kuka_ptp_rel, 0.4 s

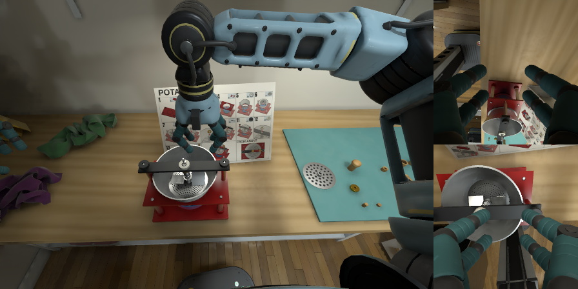R joints 114 23 -92 102 -67 92 -1, 395 -18 1113, 1 0 -100, -16 -99 0, 37, tips 19 -26 131, 19 27 131, -19 26 131, -19 -26 131. L joints 114 82 -90 101 -72 108 24, 405 394 1126, 0 -18 -98, 100 0 0, 45, tips 18 30 131, 19 -31 131, -19 -30 131, -19 30 131. Torso joints 713. Base. Camera 129 -9 1410, 64 -11 -76, -16 -99 0

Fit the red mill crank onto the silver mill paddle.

R: PTP_REL {A1 -2.54, A2 15.77, A3 -6.22, A4 3.39, A5 -6.07, A6 -1.94, A7 -10.60}
R: GRIP(37.1)
L: PTP_REL {A1 -0.01, A2 0.29, A3 0.00, A4 -0.02, A5 -0.04, A6 0.01, A7 -0.30}
